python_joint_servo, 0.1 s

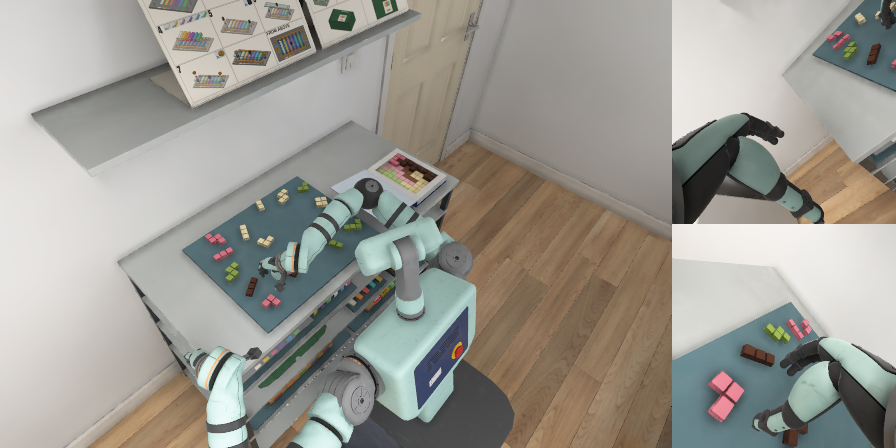R joints 124 27 -81 99 103 -102 128, 493 109 86, 0 0 -100, 100 9 0, 60, tips 13 3 104, 18 76 105, 3 75 105. L joints -28 84 90 128 138 -118 74, 338 420 196, 0 0 -100, -100 -10 0, 81, tips 13 10 103, 18 -89 104, 3 -90 105. Torso joints 133. Base. Camera -115 532 1134, 44 -51 -74, -73 -68 3
right.servo_j([2.166, 0.464, -1.412, 1.721, 1.795, -1.789, 2.231])
right.gripper.move(0.060)
right.move_thumb(0.013, 0.003, 0.104)
right.move_index(0.018, 0.076, 0.105)
right.move_middle(0.003, 0.075, 0.105)
left.servo_j([-0.495, 1.467, 1.565, 2.239, 2.413, -2.057, 1.291])
left.gripper.move(0.081)
left.move_thumb(0.013, 0.010, 0.103)
left.move_index(0.018, -0.089, 0.104)
left.move_middle(0.003, -0.090, 0.105)
torso.move(0.133)
base.move(0.000, 0.000, 0.000)

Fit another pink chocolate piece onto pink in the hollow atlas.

right.servo_j([2.167, 0.388, -1.427, 1.701, 1.773, -1.775, 2.269])
right.move_index(0.017, 0.075, 0.105)
right.move_middle(0.003, 0.076, 0.105)
left.servo_j([-0.496, 1.469, 1.565, 2.240, 2.413, -2.056, 1.293])
